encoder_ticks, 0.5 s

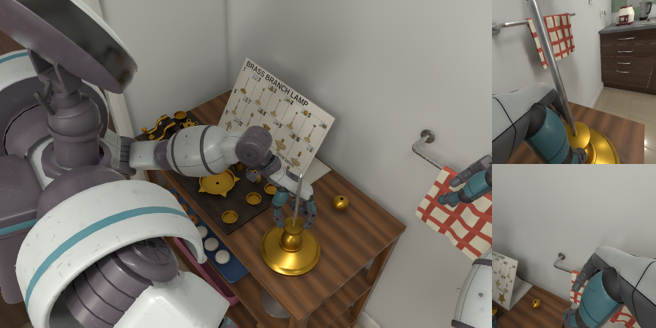R joints 55 59 -21 105 89 -75 24, 667 -309 445, -13 49 -86, 96 27 1, 21, tips 22 29 153, 22 87 155, 9 54 93. L joints 31 28 -38 120 44 -71 18, 503 -39 133, -19 -29 -94, -78 62 -3, 30, tips 22 -24 153, 22 -92 154, 8 -56 79. Torso joints 539. Base. Camera 13 -527 1117, 38 56 -74, 83 -55 0
2679,2722,1806,3244,3058,1199,2320,21,22,29,153,22,87,155,9,54,93,2395,2368,1618,3418,2554,1242,2256,30,22,-24,153,22,-92,154,8,-56,79,539,0,0,2048

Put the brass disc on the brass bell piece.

2679,2721,1806,3243,3058,1199,2319,21,22,29,153,22,87,155,9,55,93,2386,2368,1615,3409,2547,1257,2249,33,22,-21,153,22,-94,154,9,-55,80,539,0,0,2048
